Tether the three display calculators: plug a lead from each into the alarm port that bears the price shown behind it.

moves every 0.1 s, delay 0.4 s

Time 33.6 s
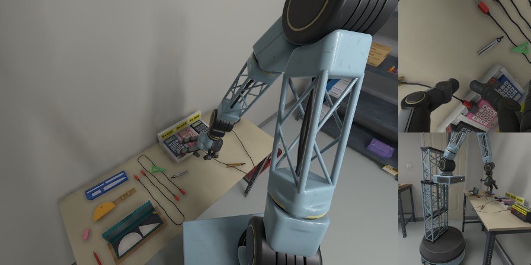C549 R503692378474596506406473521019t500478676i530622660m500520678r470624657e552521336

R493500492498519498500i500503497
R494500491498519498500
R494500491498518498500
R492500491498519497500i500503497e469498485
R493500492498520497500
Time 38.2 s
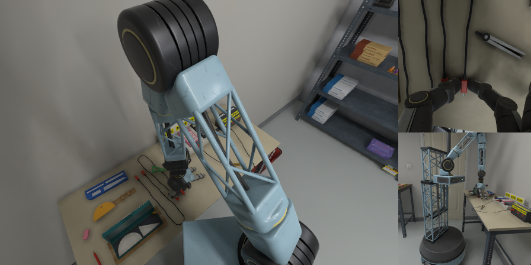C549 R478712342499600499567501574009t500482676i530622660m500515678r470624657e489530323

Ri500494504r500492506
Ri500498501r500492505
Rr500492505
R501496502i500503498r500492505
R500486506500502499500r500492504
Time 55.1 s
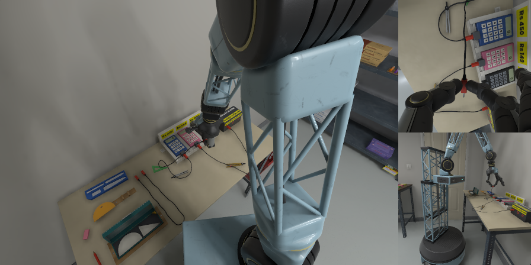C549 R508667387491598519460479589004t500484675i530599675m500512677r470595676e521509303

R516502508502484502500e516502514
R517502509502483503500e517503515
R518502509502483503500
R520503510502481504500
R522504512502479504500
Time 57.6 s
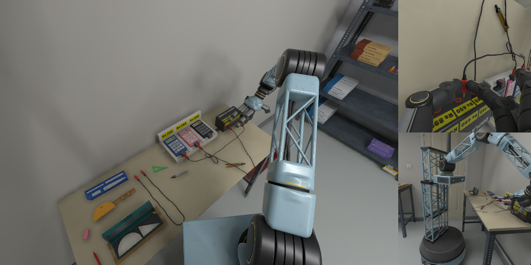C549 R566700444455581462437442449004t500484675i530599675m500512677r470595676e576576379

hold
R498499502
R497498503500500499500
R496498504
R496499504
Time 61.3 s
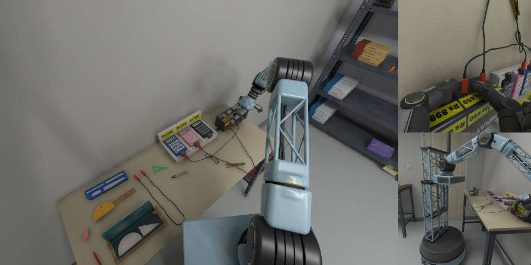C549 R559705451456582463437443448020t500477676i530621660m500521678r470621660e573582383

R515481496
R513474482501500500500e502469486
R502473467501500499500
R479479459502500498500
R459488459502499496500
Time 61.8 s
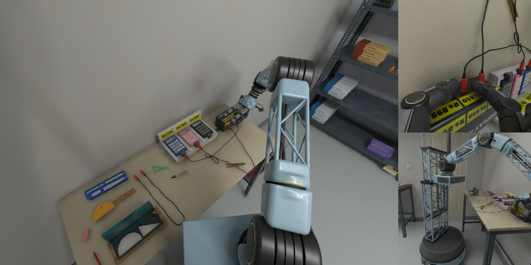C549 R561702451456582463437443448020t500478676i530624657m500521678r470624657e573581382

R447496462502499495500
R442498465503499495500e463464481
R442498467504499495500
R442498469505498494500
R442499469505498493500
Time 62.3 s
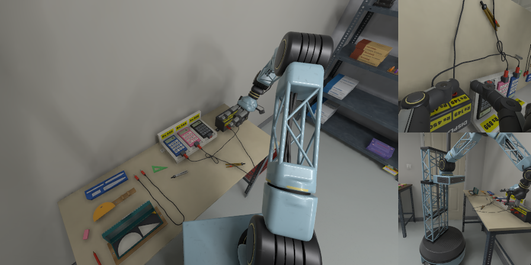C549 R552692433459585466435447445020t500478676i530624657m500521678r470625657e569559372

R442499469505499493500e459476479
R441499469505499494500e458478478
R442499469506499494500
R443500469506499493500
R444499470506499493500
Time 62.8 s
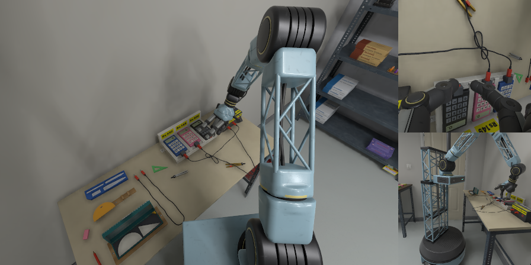C549 R522692416470591473431459440020t500478676i530624657m500521678r470625657e550542361

R443499470505499493500e468489480
R443499470505499494500e478492484
R443499470506498494500e481494487
R442499469506498494500e479497489
R441500468505499494500e477500491
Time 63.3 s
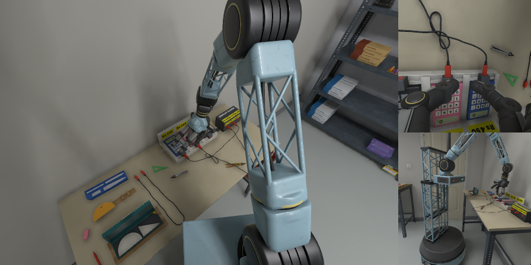C549 R491692400481597483428475435020t500478676i530624657m500521678r470625657e529532349

R442500469505500495500e475503493
R442502470505500495500e475506497
R443504469504499496500e473510500
R445509470503499497500e466513496
R450513472503500497500e459514491
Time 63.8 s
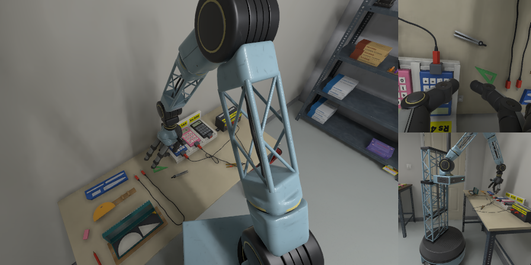C549 R460692384493600493427490432020t500478676i530624657m500521678r470625657e516530342

R460515477
R472514484
R487509492
hold
hold
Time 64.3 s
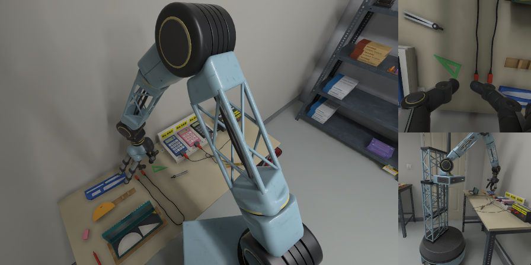C549 R432696369500600500427500431020t500478676i530624657m500521678r470625657e498535339

hold
hold
hold
R499509502500498500500
R499519504500497500500
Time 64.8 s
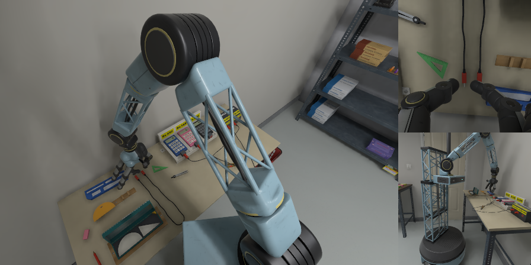C549 R426699366500600500427500431020t500478676i530624657m500521678r470625657e491539338

R499526504500496500500
R499526502500497500500
R499520501
R500514501
R501507500
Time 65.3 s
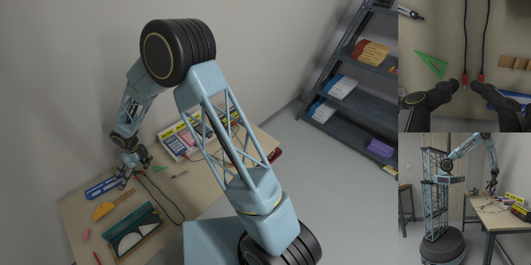C549 R426705367500600500429500429020t500478676i530624657m500521678r470625657e490541340

hold
Rt500499501
hold
Rt500500501
Rt500504500m500496500
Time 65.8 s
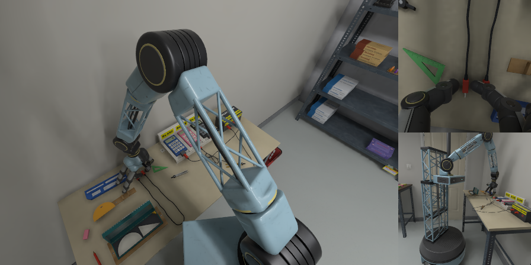C549 R426712367500600500431500428019t500478675i530624657m500521678r470625657e485547343

hold
Rt500504500m500496500
Rt500504500m500496500
Rt500504500m500496500
Rt500504500m500496500
Rt500504499i500500501m500493498r500499501
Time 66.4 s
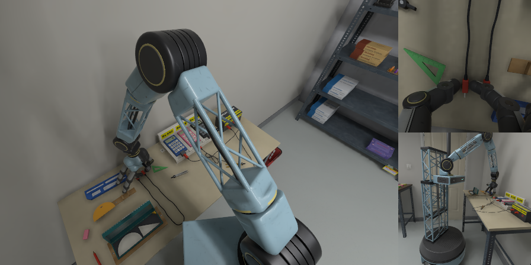C549 R426712367501600500431501428013t500481675i530624657m500518678r470625657e485547343

Rt500514494i500495504m500478489r500495504
Rt500524488i500493506m500464479r500493506
Rt500527485i500490508m500462476r500492506
Rt500527486i500494505m500462477r500492506
Ri500496503r500492506
Ri500498501r500492505
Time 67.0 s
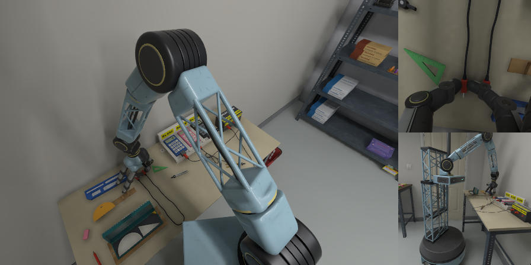C549 R426712367501600500431501428006t500483676i530624658m500513677r470623658e485547343

Ri500497502r500492505
R500500499i500497502r500492505
R500491500i500496503r500492505
R502478501i500497502r500492505
R507464501501502500500
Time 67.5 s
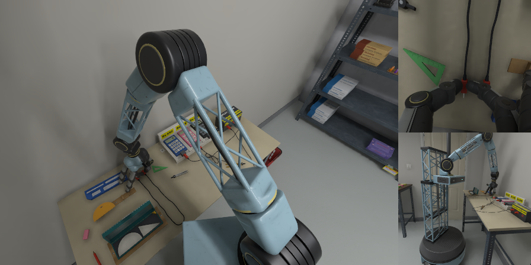C549 R426712367500600500431500428004t500484675i530610669m500512677r470611668e485547343

R514456501500503500500i500501499r500496502
R522454501500504500500i500501499r500499500
R532457503500505500500i500499500r500499500
R542467504499504500500i500497502r500498500
R549478505498503501500i500495503r500497501
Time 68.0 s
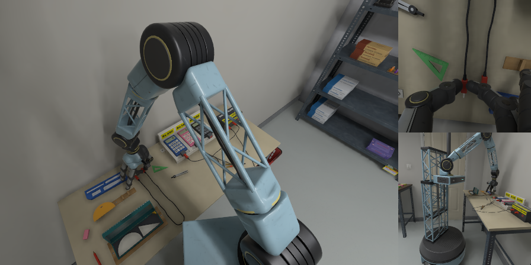C549 R427704367500600500430500429004t500484675i530606671m500512677r470599675e490542341

R554486509497502502500
R555490511497502502500i500498501e539485497
R555492513497501503500e532487494
R553494514496501504500i500499500e527489492
R554495516495501504500e524491494
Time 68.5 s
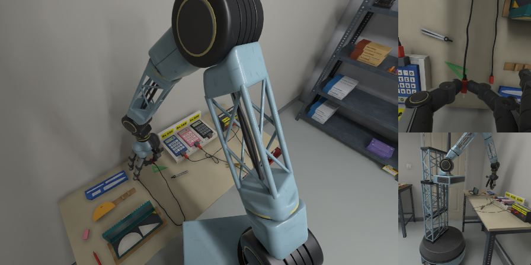C549 R445685369499600500425499434004t500484675i530604672m500512677r470595676e510526333

R554496517495501504500i500498501e521494496
R551496517496501504500i500497501e522496500
R548497517496500504500e527499505
R547498518496500504500i500497501
R548499520496500505500i500496501
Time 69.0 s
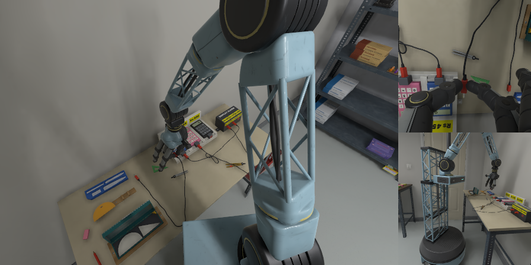C549 R474681376492599494424490435004t500484675i530601674m500512677r470595676e527519330

R549501523496500505500
R549504526495500505500
R546510531495501505500
R543515533496501505500
R538521535496500505500e527528533
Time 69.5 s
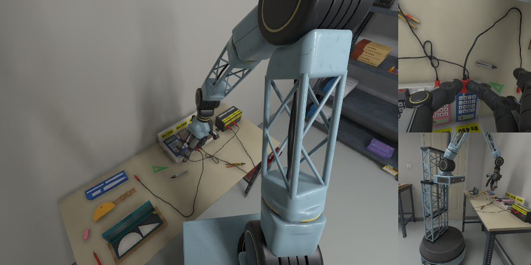C549 R500679385483598486425479437004t500484675i530596676m500512677r470595676e543519333

R533526537497500505500
R520532535498500503500
R505536530499500501500
R494533521
R489527513
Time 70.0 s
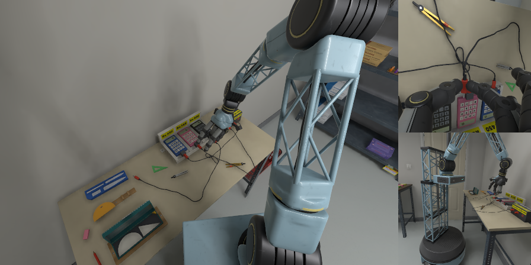C549 R524685401474594478428466440004t500484675i530594676m500512677r470595676e561530347

R492516506
R495506501
R498501500
hold
hold
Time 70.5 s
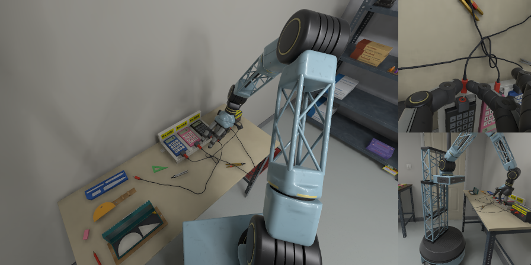C549 R527702415471593475429462441004t500484675i530594676m500512677r470595676e565547363

hold
R499500501
R498500503
R497500504
R496500504
R496499505
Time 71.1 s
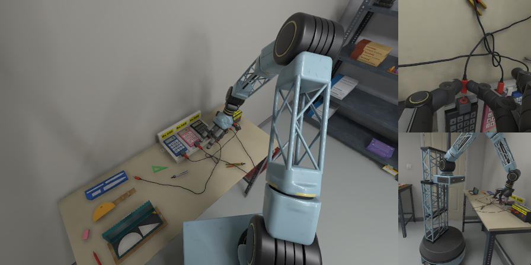C549 R526704416472593476429463440004t500484675i530594676m500512677r470595676e564548364

R496499506
R495500506
R494500506
R494500507
R494500507
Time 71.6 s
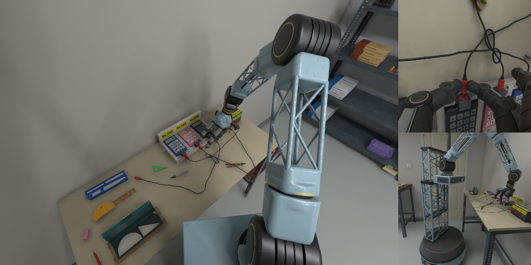C549 R524704418472593476429463440004t500484675i530594676m500512677r470595676e563549365

R494500507
R495500506
hold
R497500503
R499500501
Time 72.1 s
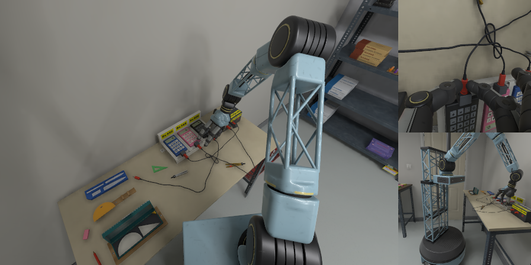C549 R522704420472593476429463440004t500485675i530594676m500512677r470595676e562550367

R500500501
R499500501
hold
hold
R499500501t500519491m500472485
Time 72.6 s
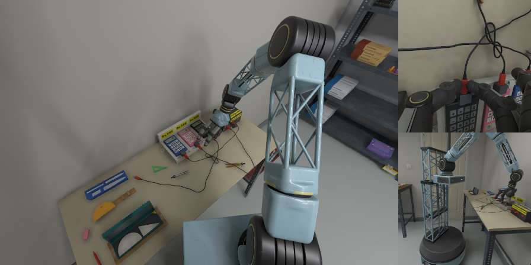C549 R522704420472593476429463440004t500485675i530594676m500512677r470595676e562550367

Rt500506498m500491497
Rt500499500m500500501
Rm500500499
Rt500499499m500500499
Rm500500499
R499500500t500497500i500504498m500503500r500504498
Rt500496500m500504500
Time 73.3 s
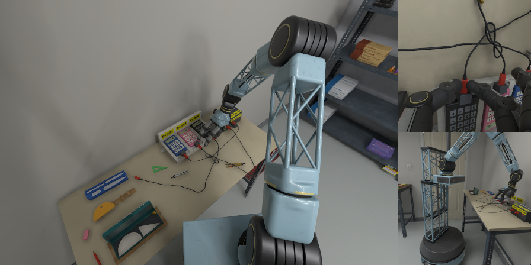C549 R522704420472593476429463440007t500483675i530594676m500514678r470595676e562550367

hold
Ri500510495r500510495
Rt500499501i500518490m500501501r500518490
Rt500499501m500501501r500519488
Ri500513491m500501501r500514490
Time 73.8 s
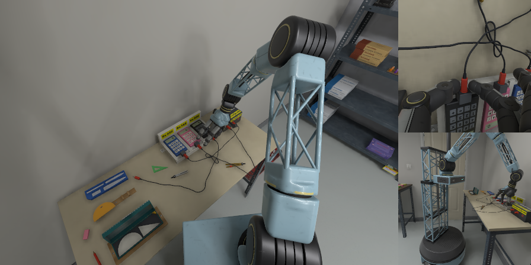C549 R522704420472593476429463440015t500480675i530597675m500518677r470598675e562550367

Ri500511492m500501500r500509492
Ri500509493r500506495
R502498499r500504496
R507488498i500502498
R511478493e503483485
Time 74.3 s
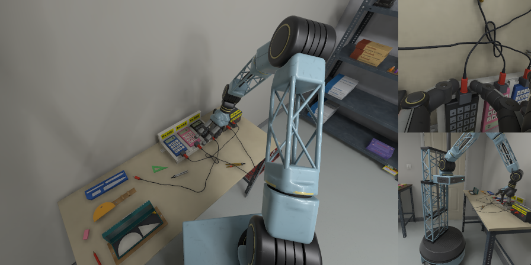C549 R522704420472593476429463440019t500478676i530617663m500520678r470619662e562550367

R507473478i500501499r500501499e500473477
R496475463501498499500
R474483458502496498500
R455493461502494497500
R444499466503493495500
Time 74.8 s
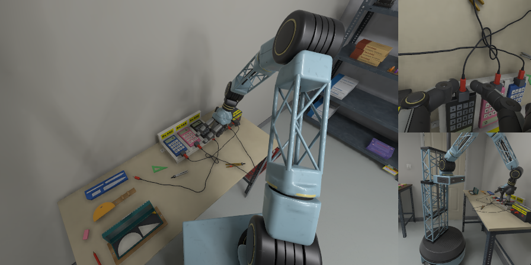C549 R525697418471593476429463440019t500478676i530624657m500520678r470624657e563546363

R441500470504492495500
R441499472504492495500e453490488
R443500473504491496500e456493489
R443499475505491496500e461495489
R445499475506491496500e471498493
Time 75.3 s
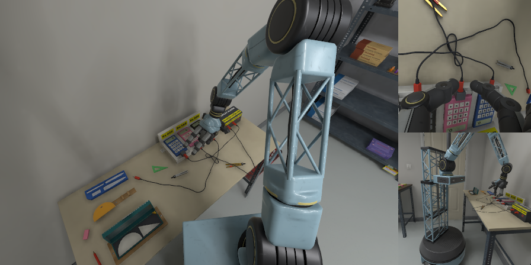C549 R506692398479595479433470432019t500478676i530624657m500520678r470624657e553533352

R444500474506491496500e477502498
R442500473506490496500e478505501
R440500473506490496500e476508503
R440499473506491497500e475510505
R442501473506492497500e472512504
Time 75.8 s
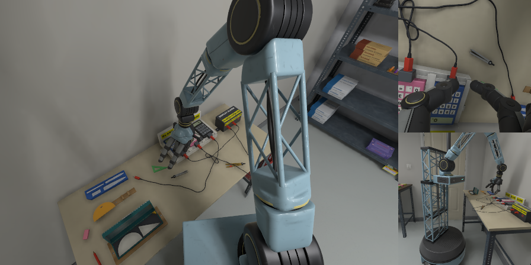C549 R476692385490598485443482420019t500478676i530624657m500520678r470624657e531530347

R445503474505493498500
R446507475505494499500
R448511474504494499500
R456515477503496499500
R468516483
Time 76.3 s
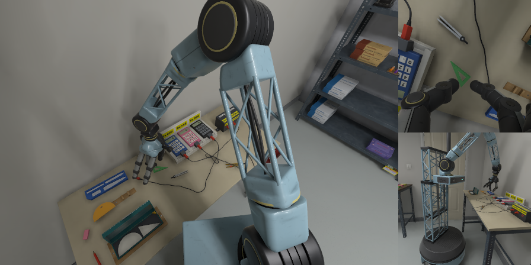C549 R444692370498600495456495410019t500478676i530624657m500520678r470624657e517534348

R482511490
R493505496
hold
hold
hold
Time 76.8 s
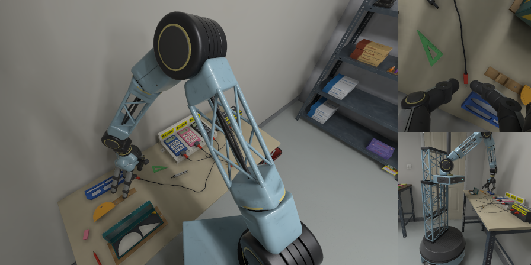C549 R422699359501600500462500407019t500478676i530624657m500520678r470624657e496541344

R501499500
hold
R502499501
hold
R501499500
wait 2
